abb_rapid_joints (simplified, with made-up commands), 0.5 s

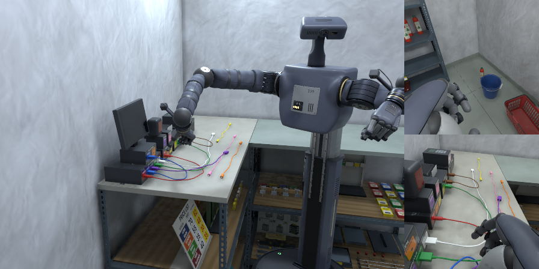R joints 99 29 -122 69 -82 113 29, 541 -359 151, 12 -48 -87, -97 -25 1, 54, tips 15 -2 125, 15 91 126, 7 44 74, -10 40 66, -21 39 59. L joints 120 107 -96 133 -91 68 -121, 399 360 308, 17 -47 -86, -94 -34 0, 15, tips 17 -26 106, 17 -68 108, 7 -44 74, -10 -40 66, -21 -39 60. Torso joints 767. Base. Camera 1485 765 636, -67 -68 -29, -71 70 0
T_ROB_R: MoveAbsJ [99.1,29.1,-122.3,68.5,-82.3,112.9,29.1], v10, fine, tool0;
T_ROB_R: g_MoveTo 53.8;
T_ROB_R: Set_thumb [15.4,-1.6,124.7];
T_ROB_R: Set_index [15.1,90.7,126.1];
T_ROB_R: Set_middle [6.6,43.7,74.3];
T_ROB_R: Set_ring [-9.6,39.8,66.1];
T_ROB_R: Set_little [-21.2,39.0,59.4];
T_ROB_L: MoveAbsJ [120.1,106.9,-95.6,133.0,-91.3,67.9,-121.2], v10, fine, tool0;
T_ROB_L: g_MoveTo 15.1;
T_ROB_L: Set_thumb [17.1,-25.7,106.4];
T_ROB_L: Set_index [17.0,-68.1,108.2];
T_ROB_L: Set_middle [6.6,-43.6,74.0];
T_ROB_L: Set_ring [-9.5,-40.4,65.7];
T_ROB_L: Set_little [-21.1,-38.8,59.8];
Set_torso [766.7];
Set_base [0.0,0.0,0.0];

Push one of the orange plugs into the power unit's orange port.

T_ROB_R: MoveAbsJ [101.8,37.7,-124.7,77.1,-68.4,112.1,50.1], v150, fine, tool0;
T_ROB_R: g_MoveTo 27.7;
T_ROB_R: Set_thumb [15.4,16.0,106.9];
T_ROB_R: Set_index [16.4,72.0,107.6];
T_ROB_R: Set_middle [6.6,43.7,74.4];
T_ROB_R: Set_ring [-9.7,39.8,66.3];
T_ROB_R: Set_little [-20.7,39.1,59.0];
T_ROB_L: MoveAbsJ [120.2,106.8,-95.5,133.1,-91.3,68.0,-121.1], v10, fine, tool0;
T_ROB_L: Set_thumb [17.0,-25.6,106.4];
T_ROB_L: Set_index [16.8,-68.1,108.1];
T_ROB_L: Set_middle [6.6,-43.6,74.1];
T_ROB_L: Set_ring [-9.5,-40.0,65.4];
T_ROB_L: Set_little [-20.9,-38.8,60.0];
Set_base [0.1,0.0,0.0];
